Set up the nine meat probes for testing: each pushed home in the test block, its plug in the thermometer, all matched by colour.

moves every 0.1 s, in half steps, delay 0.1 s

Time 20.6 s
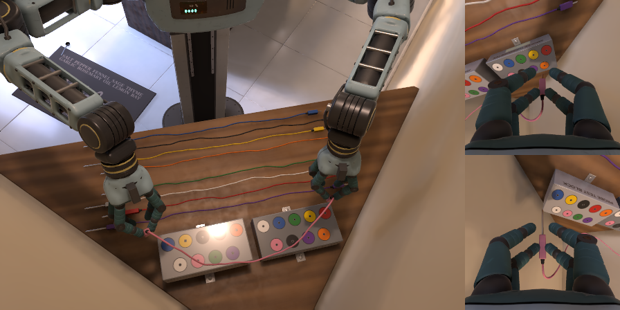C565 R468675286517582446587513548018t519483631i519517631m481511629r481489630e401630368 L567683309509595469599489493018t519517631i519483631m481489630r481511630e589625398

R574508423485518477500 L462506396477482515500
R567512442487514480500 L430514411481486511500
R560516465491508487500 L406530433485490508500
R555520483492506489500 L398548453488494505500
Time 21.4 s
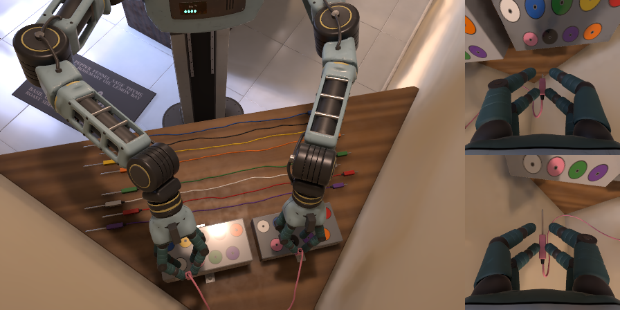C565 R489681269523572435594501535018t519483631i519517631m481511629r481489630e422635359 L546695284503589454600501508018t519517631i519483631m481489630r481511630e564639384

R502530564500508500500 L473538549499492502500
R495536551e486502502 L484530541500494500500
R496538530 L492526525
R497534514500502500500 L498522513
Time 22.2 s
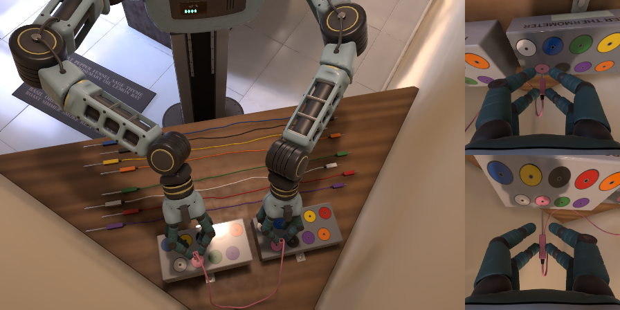C565 R491692280520572434595501530018t519483631i519517631m481511629r481489630e418637359 L540707292505589454599501513018t519517631i519483631m481489630r481511630e569639385

hold
hold
hold
hold
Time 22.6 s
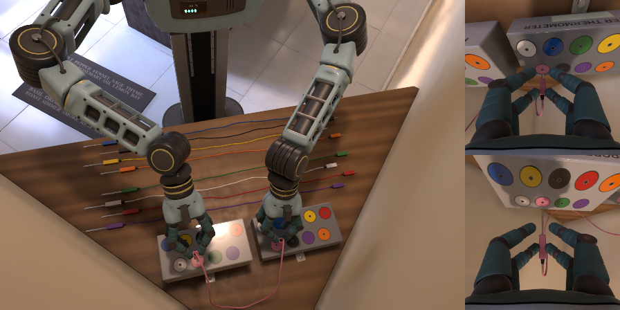C565 R491692280520572434595501530018t519483631i519517631m481511629r481489630e418637359 L540707292505589454599501513018t519517631i519483631m481489630r481511630e569639385

hold
R500508504 L501506503
R500520504501498498500 L501512503
R500524504 L499518502
R499522502 L499516502
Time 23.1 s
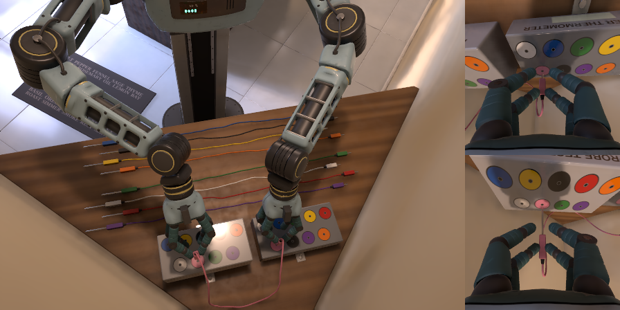C565 R491694280521572434595500530018t519483631i519517631m481511629r481489630e418637359 L540708292505589454599501513018t519517631i519483631m481489630r481511630e569640385

R499518502 L501514503
R501516503 L500510504
R501512503 L500510504
L500510504
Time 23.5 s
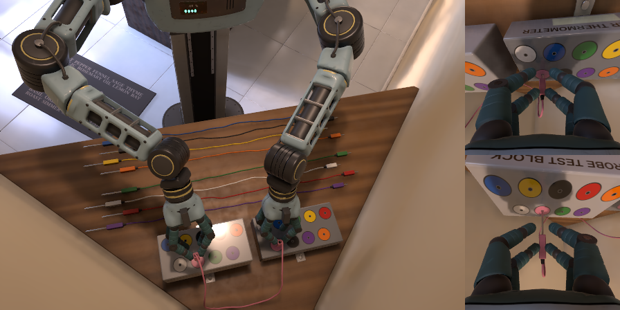C565 R491697280521572434595500530018t519483631i519517631m481511629r481489630e418639359 L540711291505588454599501513018t519517631i519483631m481489630r481511630e568641385

hold
hold
R501498503
hold
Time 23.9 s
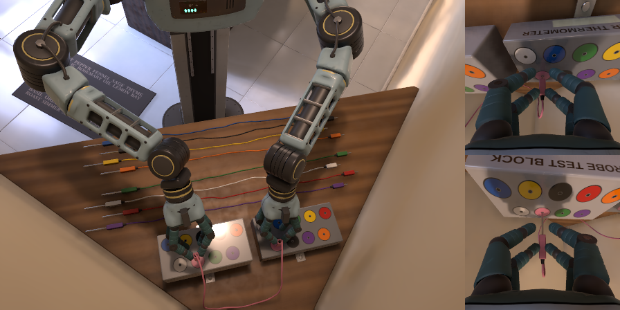C565 R491698280521572434595500530018t519483631i519517631m481511629r481489630e418640359 L540711292505588453599501513018t519517631i519483631m481489630r481511630e568642385

hold
R501508503 L501506503
R501518503 L501506503
R501526503 L501508503
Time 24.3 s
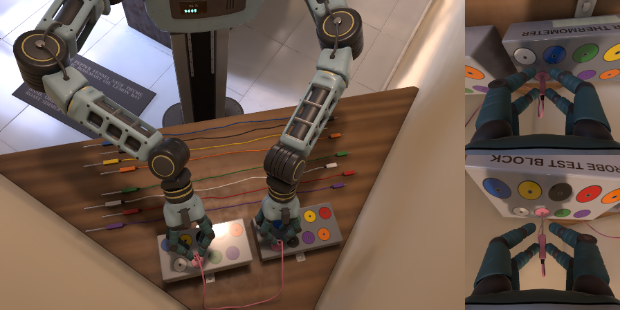C565 R491698280521572434595500531018t519483631i519517631m481511629r481489630e418640359 L540712292505588453599501513018t519517631i519483631m481489630r481511630e568642385

R501528503 L501510503
R502526501
R502520501
R500516500
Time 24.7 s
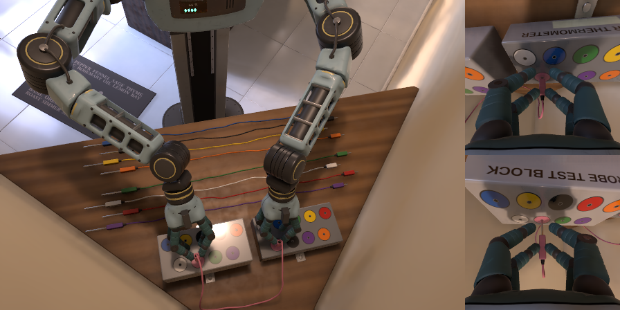C565 R491702280521572434595500531018t519483631i519517631m481511629r481489630e419642359 L540712292505588453599501513018t519517631i519483631m481489629r481511630e568643385

hold
hold
hold
R500504500m500490495r500511495 L501504503m500511495r500489495
R500502500m500501500r500501500 L501502503m500500499r500499500
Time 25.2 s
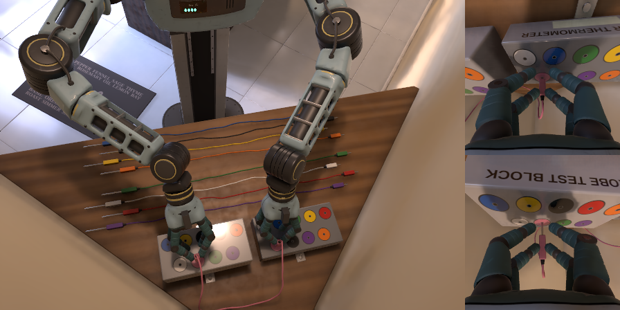C565 R491703280521572434595500531018t519483631i519517631m481511629r481489630e419643359 L540712292505588453599501513018t519517631i519483631m481489629r481511630e568643385

R500500500t500498500i500502500m500502500r500498500 L501500503t500502500i500498500m500498500r500502500
R500498500t500497500i500504500m500503500r500496500 Lt500505500i500495500m500496500r500504500
L499498502t500504500i500496500r500504500
R500494504i500502500 L501494503
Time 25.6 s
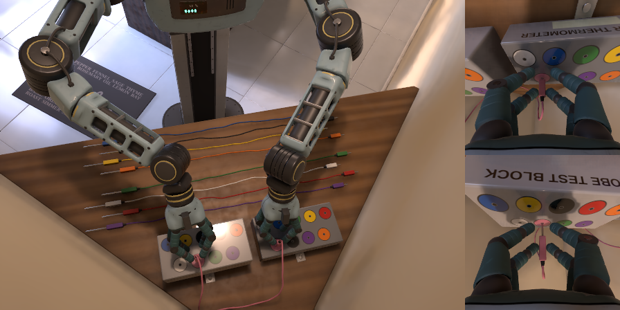C565 R491704280521572434595500531023t519481631i519519631m481514629r481486630e419643359 L540713291505588454599501513024t519520631i519480631m481486630r481514630e568643385

R500486504m500504501r500496501 L501482503m500496501r500504501
R501478503t500499500m500505501r500495501 L502474501498500499500m500496501r500504501
R502472501e504484500 L502476501m500496501r500504501
R502472501m500503501 Lm500497501
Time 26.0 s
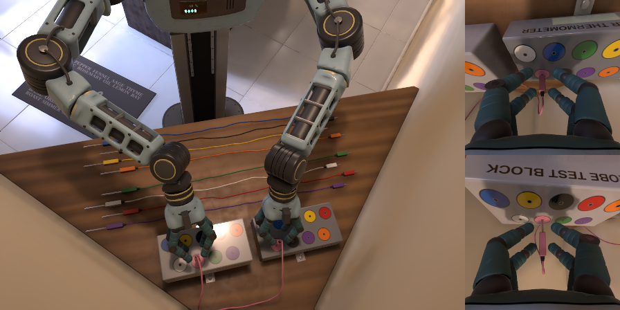C565 R491701280521572434595500531025t519480631i519521631m481518630r481482630e418642359 L540710291505588453599501513027t519522631i519479631m481482630r481518631e568642385

R502472501m500502501r500498500 Lt500499500r500502500
R502472501m500502501
Lm500499500
R501488503499500502500
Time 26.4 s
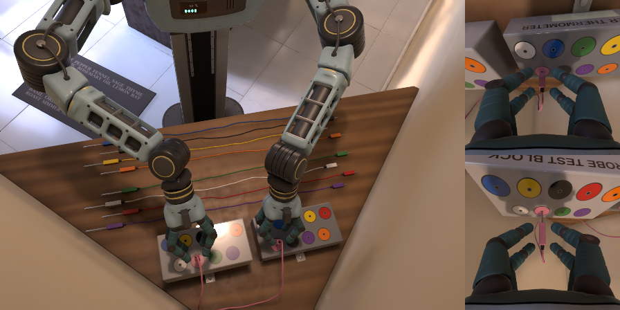C565 R491697280521572434595500531025t519479631i519521631m481520631r481480631e418639359 L540709291506588453599501513026t519521631i519479631m481480631r481520631e568641385

hold
R501498503
hold
Rt500504500i500495500m500495500r500504500 Lt500494500i500505500m500505500r500496500
hold
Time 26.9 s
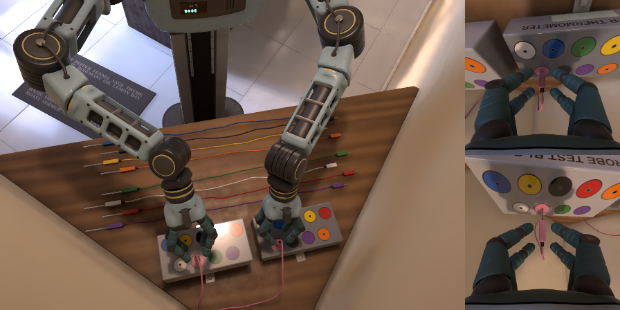C565 R491696280521572434595501531025t519479631i519521631m481521631r481479631e419639359 L541709291506588453599501513026t519521631i519479631m481479631r481521631e568641385

Rt500504500i500495500m500495500 Lt500494500i500505500r500496500
Rt500504500i500495500m500495500r500504500 Lt500494500i500506500m500505500r500496500
Rt500504500i500495500m500495500r500504500 Lt500494500i500505500m500505500r500496500
Rt500504500i500495500m500495500 Lt500494500i500505500r500496500
